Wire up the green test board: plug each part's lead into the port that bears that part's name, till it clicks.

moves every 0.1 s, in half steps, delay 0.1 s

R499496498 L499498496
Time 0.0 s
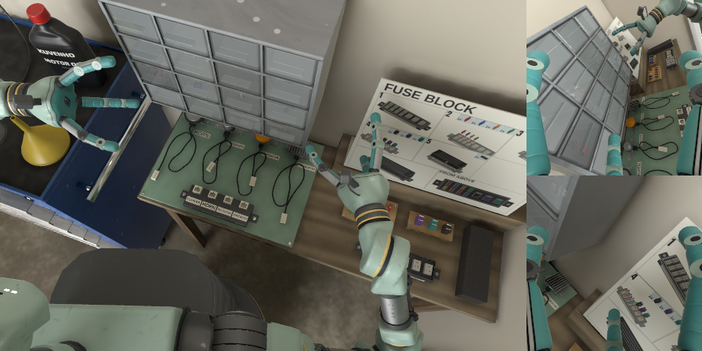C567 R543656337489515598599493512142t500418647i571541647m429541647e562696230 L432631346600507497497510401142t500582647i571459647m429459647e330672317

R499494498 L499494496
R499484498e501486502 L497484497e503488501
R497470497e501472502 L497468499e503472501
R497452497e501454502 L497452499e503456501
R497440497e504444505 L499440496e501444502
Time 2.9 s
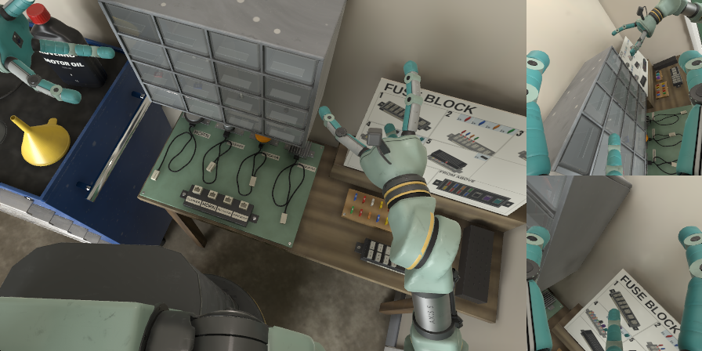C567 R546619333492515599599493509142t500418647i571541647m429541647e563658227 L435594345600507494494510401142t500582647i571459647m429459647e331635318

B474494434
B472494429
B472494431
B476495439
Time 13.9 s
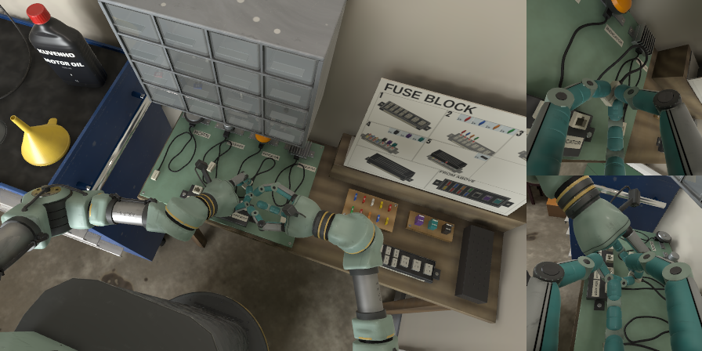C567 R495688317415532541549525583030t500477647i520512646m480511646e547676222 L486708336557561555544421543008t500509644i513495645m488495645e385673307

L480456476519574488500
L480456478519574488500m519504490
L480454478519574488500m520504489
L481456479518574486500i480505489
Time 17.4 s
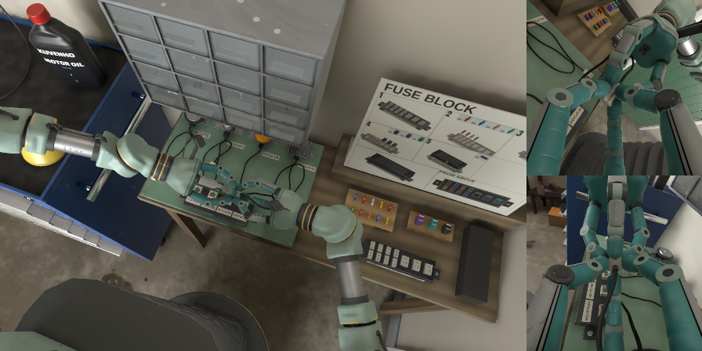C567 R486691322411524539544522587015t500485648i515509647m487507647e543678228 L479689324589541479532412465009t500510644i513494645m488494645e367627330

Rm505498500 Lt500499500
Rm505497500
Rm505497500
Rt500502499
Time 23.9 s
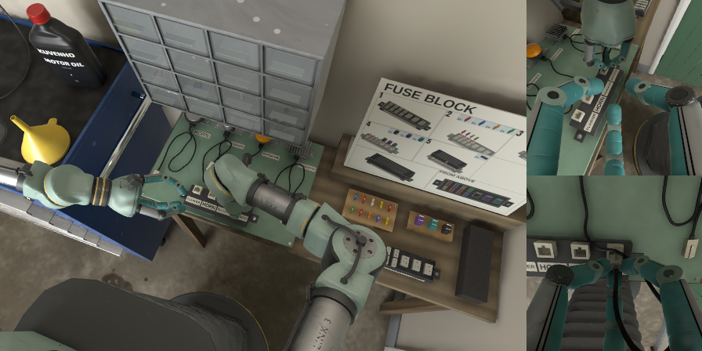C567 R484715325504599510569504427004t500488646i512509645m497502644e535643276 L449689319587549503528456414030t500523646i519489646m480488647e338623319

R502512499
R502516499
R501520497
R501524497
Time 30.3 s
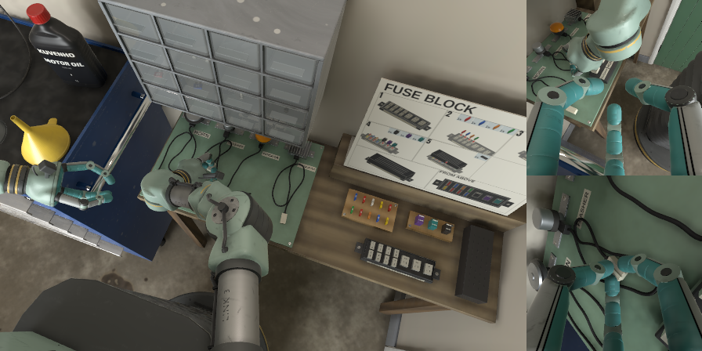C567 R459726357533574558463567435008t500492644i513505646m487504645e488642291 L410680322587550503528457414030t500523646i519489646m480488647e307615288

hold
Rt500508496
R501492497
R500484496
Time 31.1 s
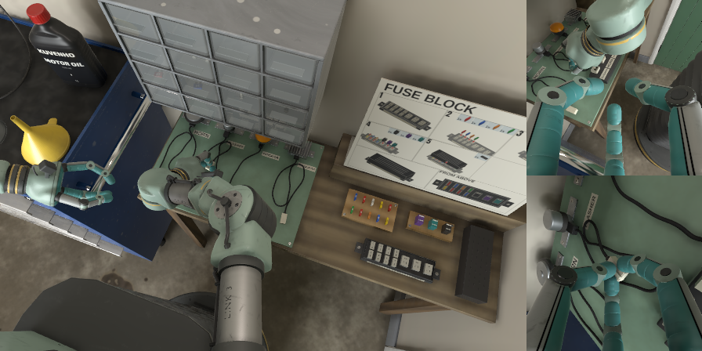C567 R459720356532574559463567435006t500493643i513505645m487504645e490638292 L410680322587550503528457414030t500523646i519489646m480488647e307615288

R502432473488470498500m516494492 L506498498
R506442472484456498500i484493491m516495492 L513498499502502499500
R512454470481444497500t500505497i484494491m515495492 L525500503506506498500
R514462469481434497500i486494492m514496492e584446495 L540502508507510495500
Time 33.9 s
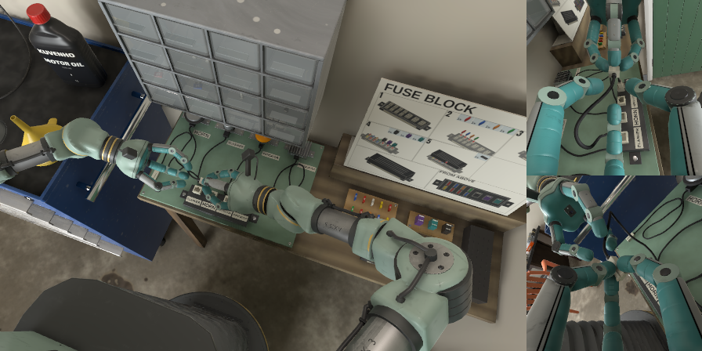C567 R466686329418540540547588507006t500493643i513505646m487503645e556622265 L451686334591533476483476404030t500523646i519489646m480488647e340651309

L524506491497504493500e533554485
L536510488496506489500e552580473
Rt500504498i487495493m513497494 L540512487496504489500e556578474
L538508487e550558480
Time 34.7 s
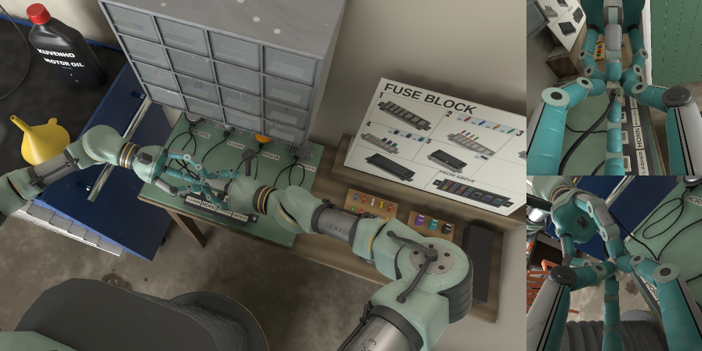C567 R466686329418540540547588507007t500493643i513505646m487503645e556622265 L460689331593525472479475406022t500520646i517490646m484491647e350666303

Lt500496500i501500500m505503500
Ri487494493 Lt500496500i501500500m505503500
Lt500495500m505503500
Rm514496493 Lt500501500m505503500
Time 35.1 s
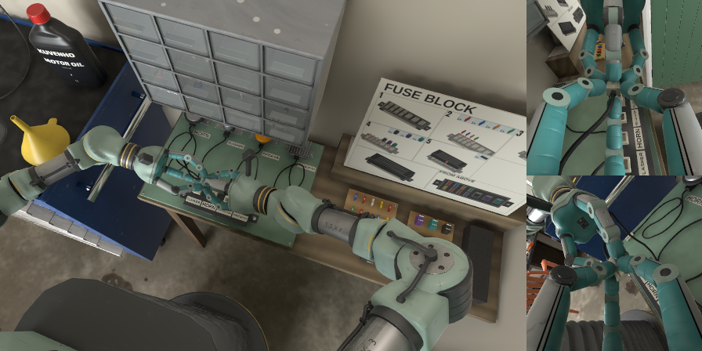C567 R466686329418540540547588507006t500493643i513505646m487504645e556622265 L460689331593525472479475406016t500516647i517490647m489494647e351666303

Lm505503500
Ri487494493 Lt500499499m504502499
Lt500492497i492504496m507504495
Lt500497500i499500500m503501499
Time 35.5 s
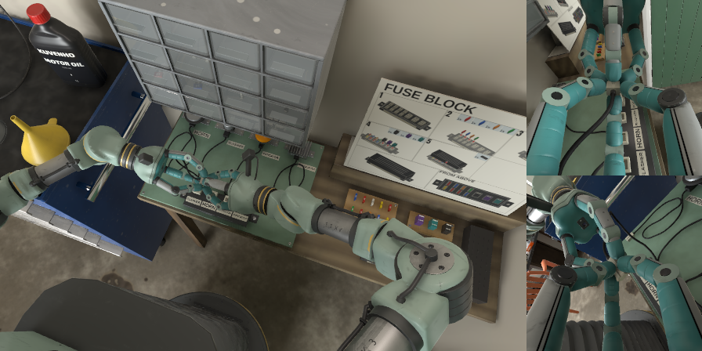C567 R466686329418540540547588507006t500493643i513505646m487504645e556622265 L460689331593525472479475406012t500516646i517490647m495497647e351666303

Lt500496498i492504497m507504496
hold
hold
Ri487492492 Lt500496498i494504497m505503497
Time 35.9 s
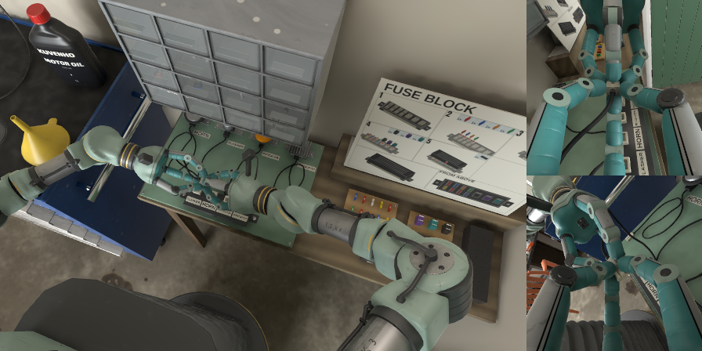C567 R466686329418540540547588507006t500493643i513506646m487504645e556622265 L460689331593525472479475406009t500515646i516491646m497498645e351666303

hold
Rt500502499i493496497m507498497
Rt500501500i500501500m500499500
Rt500498500i501501500m499501500
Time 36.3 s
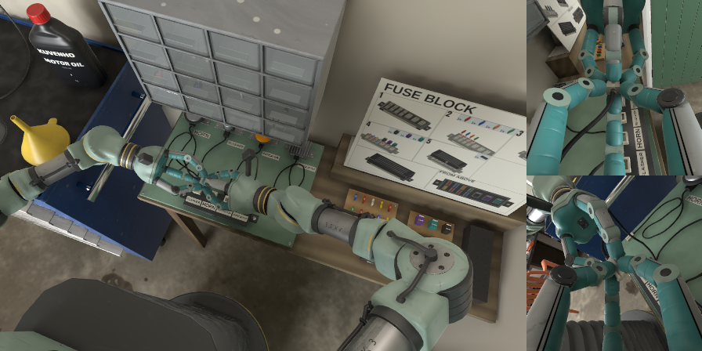C567 R466686329418540540547588507007t500493643i513506646m487504645e556622265 L460689331593525472479475406009t500515646i516491646m497498645e351666303

Rt500497500i502501500m498501500
R499498496t500495500i502501499m497501499 Lt500495498
Rt500491501i505504499m493504500 Lt500494497i494505497m506503496
Rt500490502i505504500m492506501 Lt500493497i493505497m507504496
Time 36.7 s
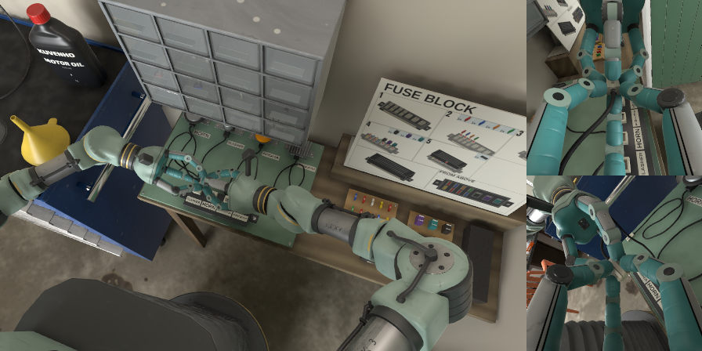C567 R466686329418540540547588507013t500489643i516507646m486506645e556622265 L460689331593525472479475406008t500515646i515491646m497498645e351666303

Rt500491503i503503501 Lt500493497i492506496m508505495
Rt500494502m499502501 Lt500493497i490506495m509505494
Lt500492496i489507494m510506493
Rm501500501
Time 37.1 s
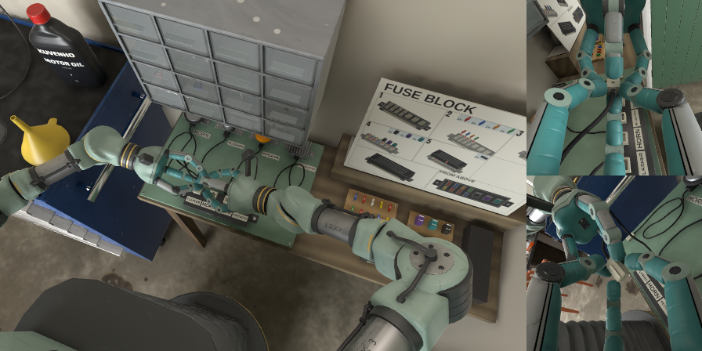C567 R466686328418540540547588507029t500479646i520511647m479511646e556622265 L460689331593525472479475406006t500514646i515492646m498499645e351666303

Lt500490495i488508493m511507492
Li487509492m512507491
R503496497 Lt500489495i486509492m513508491
R510492492 Lt500488494i485510491m514508490
R523486487 L501498497499500503500
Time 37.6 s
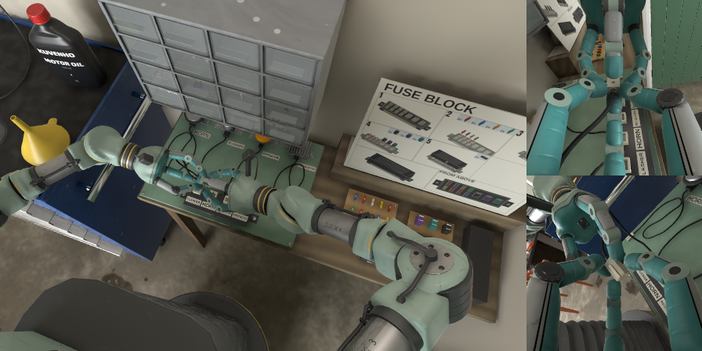C567 R466686328418540540547588507029t500478646i520511647m480511647e556622265 L460689331593525472479475406005t500514645i514492645m498499645e351666303

R534482476503500497500 L499500498496494506500
R543482466510500492500 L497502497492486512500
R539486457521498481500 L494508496486474520500
R529496448532496472500 L491512495480464531500
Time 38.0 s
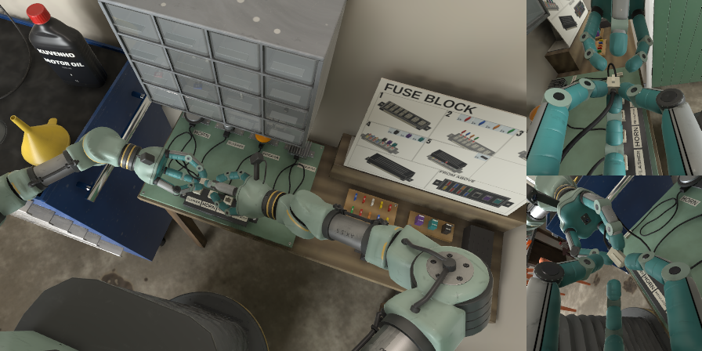C567 R472684325419541542549587510029t500478646i520511647m480511647e560619261 L460690331593528476484471406005t500513645i514492645m498499645e350666303

R513506445539494463500 L491514495476456537500
R504514445543492462500e528562433 L490512497474454538500e472462515
R497518449544492459500e520580432 L490512497474454538500e487480510
R496520452543492462500e513590428 L490514497472452539500t500485492i482512489m516510488e502494506
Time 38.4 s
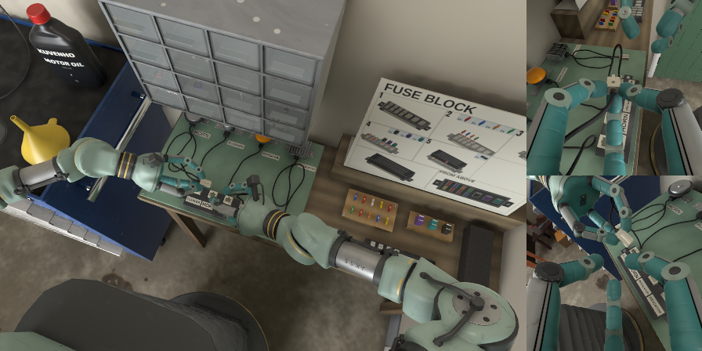C567 R475685316427547549565570529029t500478646i520511647m480511647e567624250 L458693331589546493514458410005t500513645i514492645m499499645e343660304

R496518457539494463500e504586434 L490516497471450541500t500486493i483511490m514509489e514500509
R499512466532496472500e500568446 L491516499472446543500t500488493i485511490m513509490e528496521
R499508477522498480500e498548462 L492518501472444543500e540496530
R499504487513498489500e499526481 L491518504473444545500e553496535
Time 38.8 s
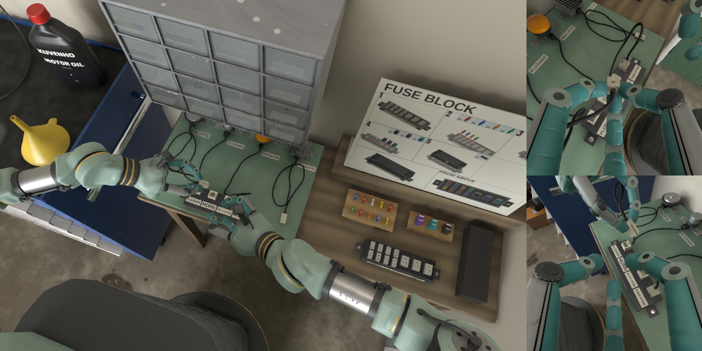C567 R475689310435550557576548545029t500478646i520511647m480511647e568638238 L456697331575566508549453427005t500513645i514492645m499499645e344659305

L491518504470444544500e563494540
L491518504471444546500
L492518501471446546500t500486493i483511490m514509489
R499496496 L494518500471446546500t500487494i485510491m513508491
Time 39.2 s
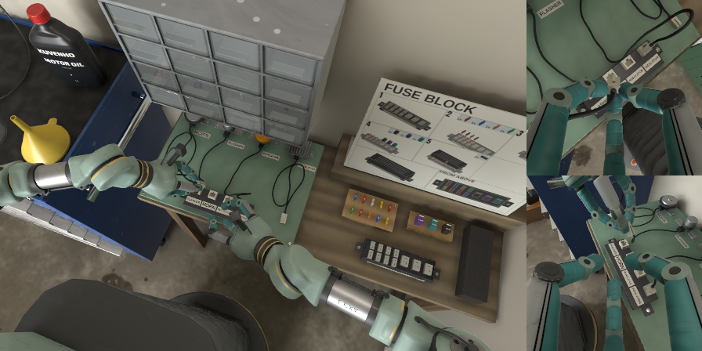C567 R475689309436550559577543547029t500478646i520511647m480511647e568642235 L454701333551585516580460457005t500514645i514493645m499500644e353658311

L493518498471446546500e587458556
L491520499468446545500i483509491m515508489e588440560
L491520504470448544500i483509490e586424561
L492522507473452541500e580438546
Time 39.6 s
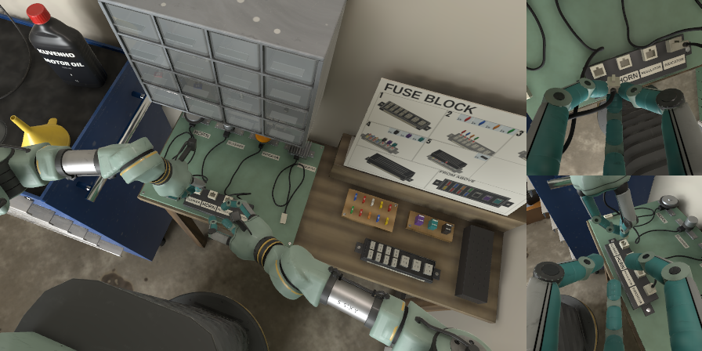C567 R475689309436550559577543547029t500478646i520511647m480511647e568642235 L452705333522597511597479491005t500513645i514492645m499499645e368653320

L495526510479460534500e576462528
L499528513486472525500
L501528514491484514500
L501522513494492507500
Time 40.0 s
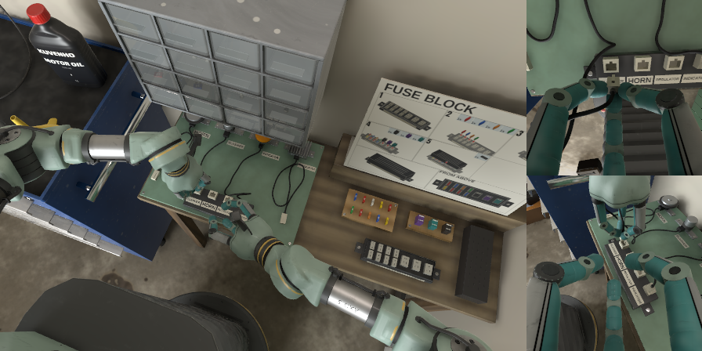C567 R475689309436550559577543547029t500478646i520511647m480511647e568642235 L451710335501600502599498515005t500513645i514492645m499499645e380644326

L502516510
L500508504
hold
hold
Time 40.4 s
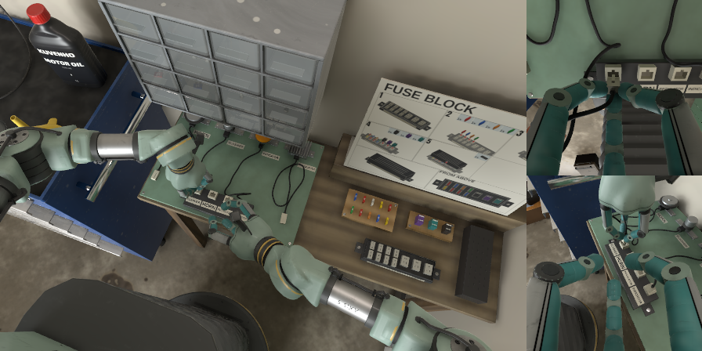C567 R475689309436550559577543547029t500478646i520511647m480511647e568642235 L452713337500600499599501517005t500513645i514492645m499499645e383645326

hold
hold
hold
R497498499 L497498499
R496498500 L496498500
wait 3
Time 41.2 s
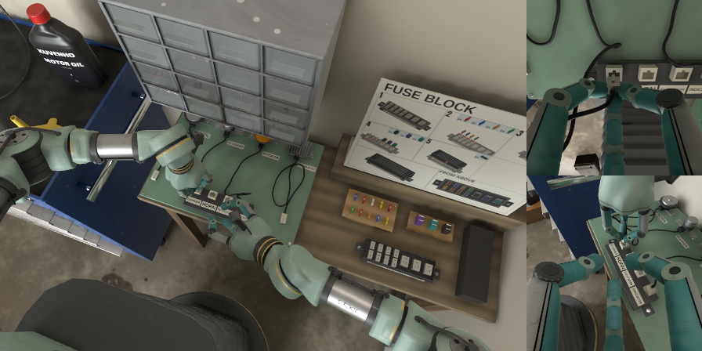C567 R475689309436550559577543547029t500478646i520511647m480511647e568642235 L451713337500600500599500517005t500513645i514492645m499499645e382646326

L499498498504500500500
L499502496508498499500
L499506496512498497500e498498501
L498512494514498497500
L499514496512498497500e501494502
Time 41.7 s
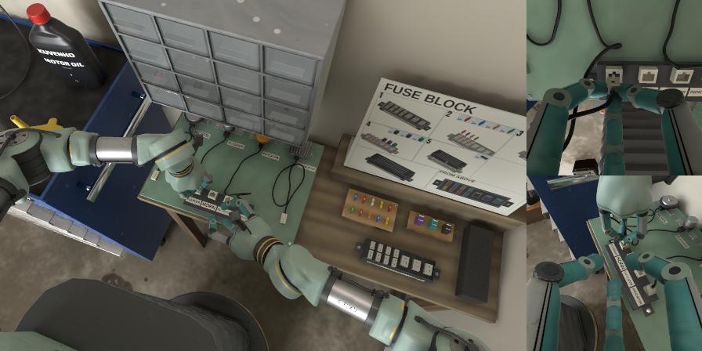C567 R475689309436550559577543547029t500478646i520511647m480511647e568642236 L452714337500600504598499518005t500513645i514492645m499499645e382646326

L499516496e505496502
L499516498e505496502
L497520499e507500502
L497522499t500485492i480511488m518510486
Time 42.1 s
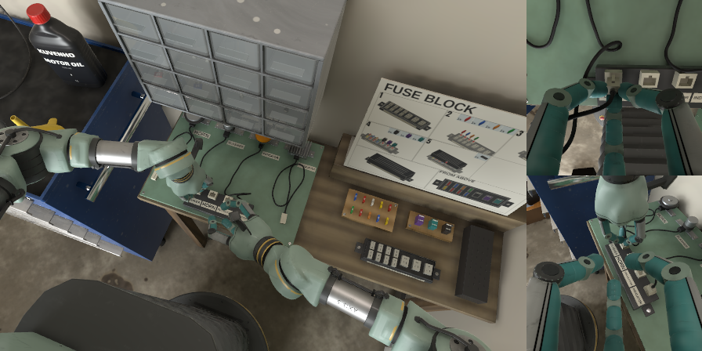C567 R474689309436550559577543547029t500478646i520511647m480511647e568642235 L452717336501600508598497518004t500513645i514492645m499499645e382645326

L496524500t500483491i478513486m520512484
Lt500481489i476514484m522513481
hold
L498504501t500482490
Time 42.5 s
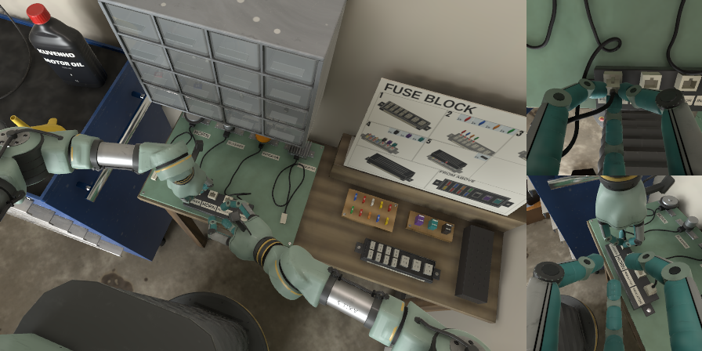C567 R474689309436550559577543547029t500478646i520511647m480511647e568642236 L452719336501600509598497518003t500512645i514492645m500499644e382645326

L496498501
L496494501
L498492501
L497492499
L497492499
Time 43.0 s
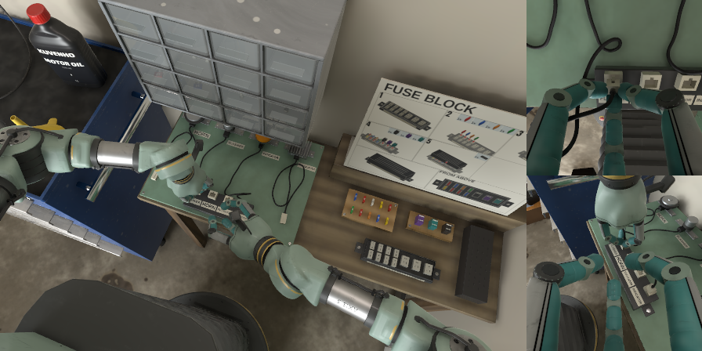C567 R475689309436550559577543547029t500478646i520511647m480511647e568642236 L452718336501600508598498518004t500513645i513492645m499500644e382645327

Lt500484491i479512486m519511484
Lt500488494i484510491m515509489
hold
Li483510490
Lt500487493
L497492499
hold
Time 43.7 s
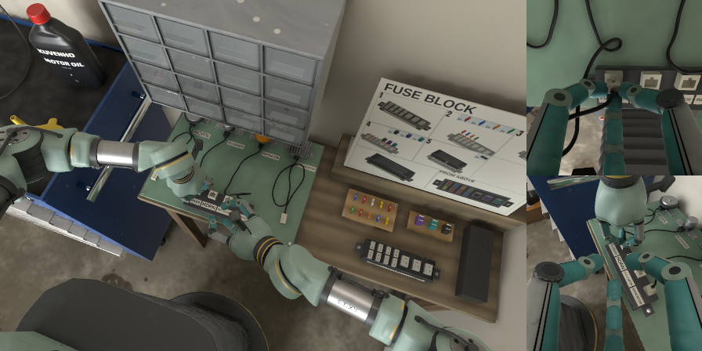C567 R475689309436550559577543547029t500478646i520511647m480511647e568642236 L452718336501600508598498518004t500513646i514492646m499500645e382644327

hold
hold
R506498493 Lt500489494i485509491m513507490
R519498488 Lt500498498i494504496m500500497
R544498481e520482462 Lt500508500i504498500m485491501
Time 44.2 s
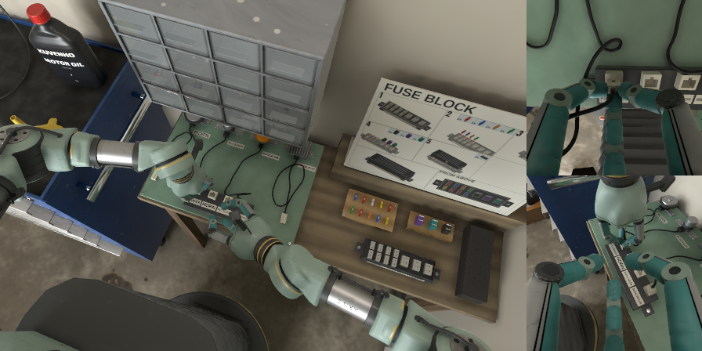C567 R475689309436550559577543547029t500478646i520511647m480511647e568642235 L452718336501600508598498518005t500514646i514492646m499500645e382644327

R565496474e527472444 L499494498t500511501i508496501m480488502
R588498466e537454430 Lt500511501i509495501m481489502
R603498462 Lt500505501i506496501m489494501
R609498459 L499490496i502499500m496498500
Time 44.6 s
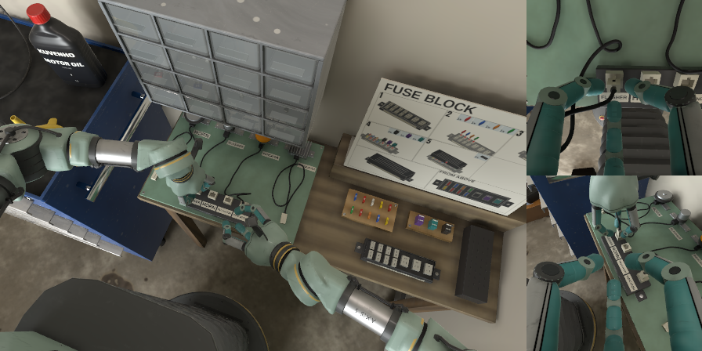C567 R484689305436550558577543547029t500478646i520511647m480511647e572638226 L452717337501600508598497518029t500524646i520489646m482490646e382644327

R608498462 L497476499
R607496460e522384485 L497448499
R609498459e515390490 L496422500
R612498456e511408483 L504404494501496497500
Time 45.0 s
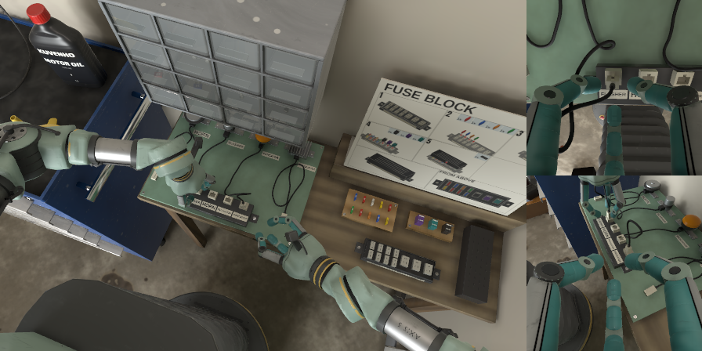C567 R503689298436549559577543547029t500478646i520511647m480511647e578620219 L452714336501600508598498518035t500525647i522488646m478488646e382642328

R612498456e507438463 L516402487504490494500t500497500i498501500m501501500
R604498459e504470451 L538422476509478490500t500495500i496502500m504502500
R590500462e506492448 L560450466513466484500t500495500
R570500470e501502459 L583482454517454478500i496502500m504502500e565504500
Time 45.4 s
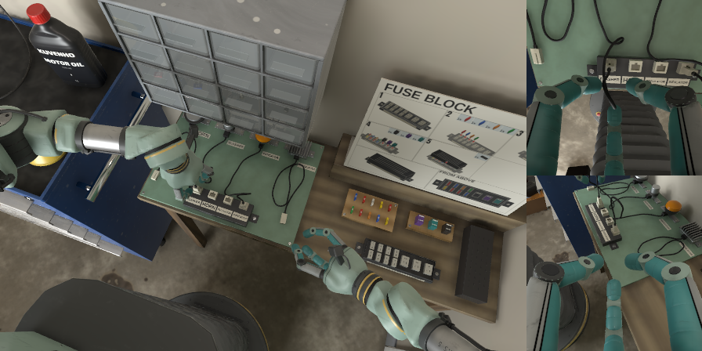C567 R523689292436549559577543547029t500478646i520511647m480511647e580608212 L454699335504599511597494523031t500523647i521488646m479488646e382634330

R548500479e501504474 L597508445519446473500t500495498i494503498m505503498e585504497
R526498490e500502489 L606518441522442470500t500499500i499500500m501500500e605494493
L607526439522438470500t500501500e621496485
L609526438522438470500i501499501m499499501e639486478
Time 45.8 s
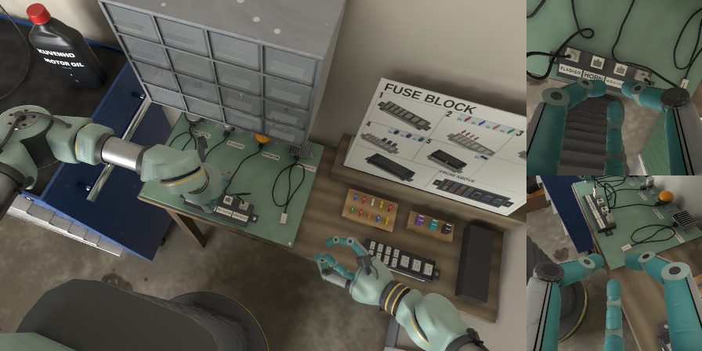C567 R533689287436550559577543547029t500478646i520511647m480511647e580609205 L470698327512596524584477549020t500518646i516491646m484491645e395634330

L609526438522438470500e659464468
L610526440524438469500e674452451
L610524440524438469500e677452431
L602530447522442470500e661480413
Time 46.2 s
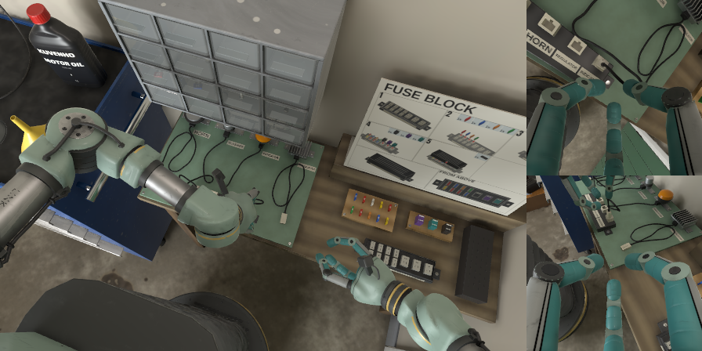C567 R534689287436550559577543547029t500478646i520511647m480511647e580609205 L489703317517589542557457570024t500520646i517490647m483490646e421629325

L591536458519450473500e635508406
L570544475514462480500e593526420
L548546490509474486500e559536438
L525542503505486491500e530534460
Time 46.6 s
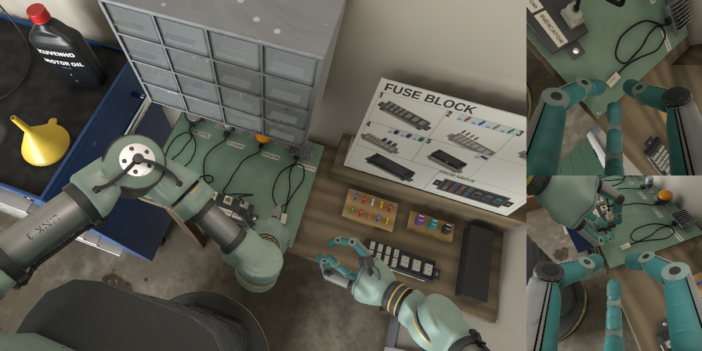C567 R534689287436550559577543547029t500478646i520511647m480511647e580609205 L506709310514581557525441577024t500520646i517490647m483490646e445628310

L509532507
L502518506
L498508501
hold
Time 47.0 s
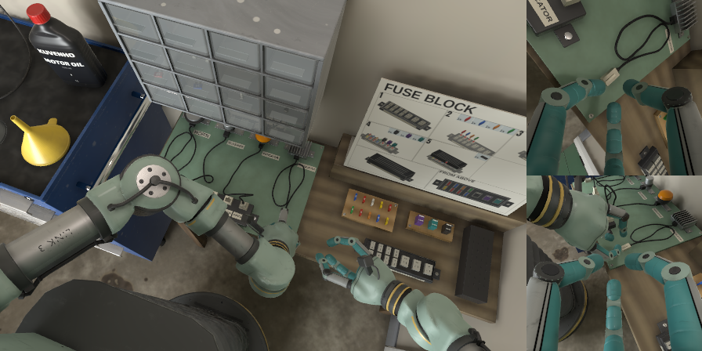C567 R534689287436550559577543547029t500478646i520511647m480511647e580608205 L510715311513579560518438577024t500520646i517490647m483490646e449633305

hold
hold
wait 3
L498498501
hold
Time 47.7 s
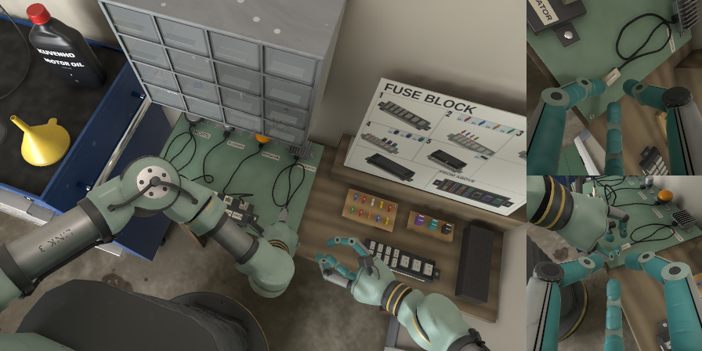C567 R534689287436550559577543547029t500478646i520511647m480511647e580608205 L510716311514579560519438577024t500520646i517490647m483490646e449633305

hold
hold
L500504504
L500514511
L502526523
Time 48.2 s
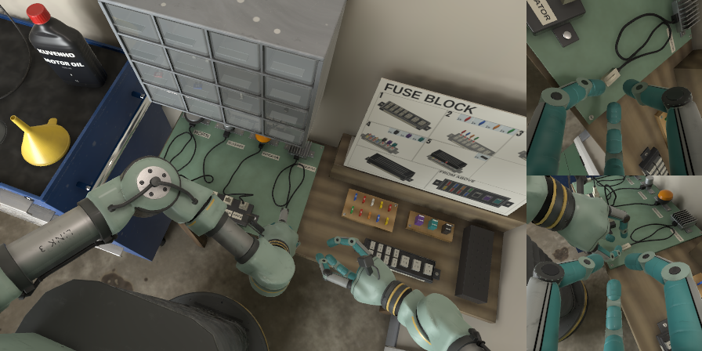C567 R534689287436550559577543547029t500478646i520511647m480511647e580608205 L510716312514579560519438577024t500520646i517490647m483490646e449633305

L503534529499500498500
L505536528
L502532523
L501522513
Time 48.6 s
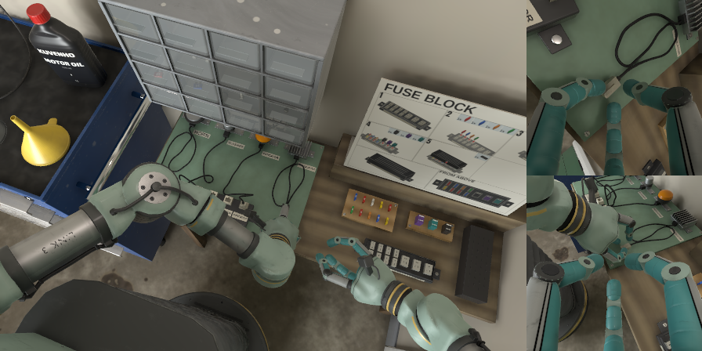C567 R534689287436550559577543547029t500478646i520511647m480511647e580608205 L511723316514579560518439577024t500520646i517490647m483490646e447638304

L500514506t500496500i497502500m503502500
L499510503i496503500
L498510501t500495500i496503500m504502500
Lt500496500i496502500m504502500
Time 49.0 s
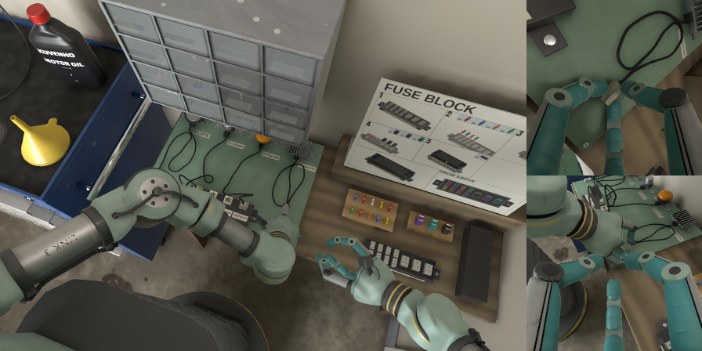C567 R534689287436550559577543547029t500478646i520511647m480511647e580608205 L512726318514579560518439577017t500517646i515493646m485492646e447641303

Lt500498499i496501498m503501499
Lt500494496i490503494m509503495
Lt500489494i483506490m516507491
Lt500489494i482507490m517507490
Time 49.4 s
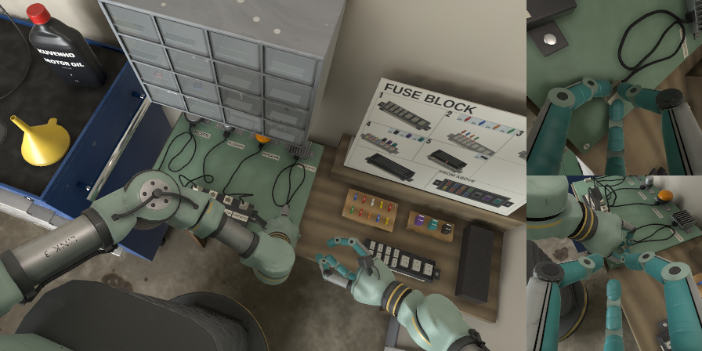C567 R534689287436550559577543547029t500478646i520511647m480511647e580608205 L512726318514579560518439577010t500512644i513496645m487495645e447642303

Lt500492496
Lm517506490
L497498497t500494497
L497490497
L496478495
L496458491i482505490m518505491
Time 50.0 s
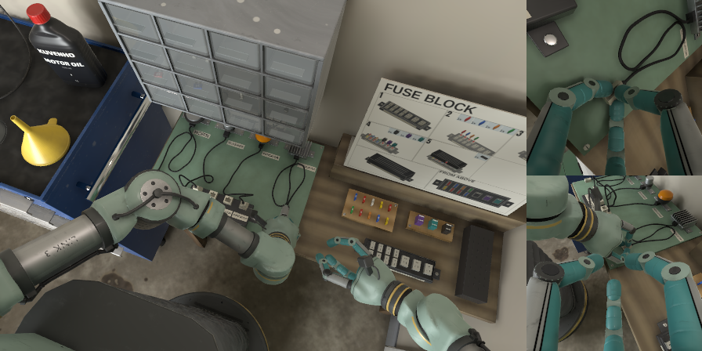C567 R534689287436550559577543547029t500478646i520511647m480511647e580608205 L512726318514579560518439577008t500509643i512497645m487496644e447642303

L494440490500502500500t500495497
L490428487499508503500
L486426491498516505500m518505490e489432537
R493496503502498499500 L476436494495532509500t500496498e473432547
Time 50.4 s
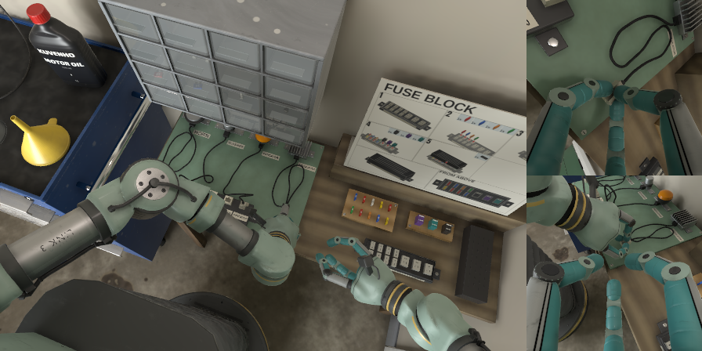C567 R534689287436550559577543547029t500478646i520511647m480511647e580608205 L511718316515579559519439577007t500508643i512497645m487496645e447635306

R486496508502496499500 L470448501491546510500i481504490m519504490
R471496518504492500500 L462460506490558513500
R459496527506488500500 L459466512489564511500
R446498538511484500500 L458470512490570508500
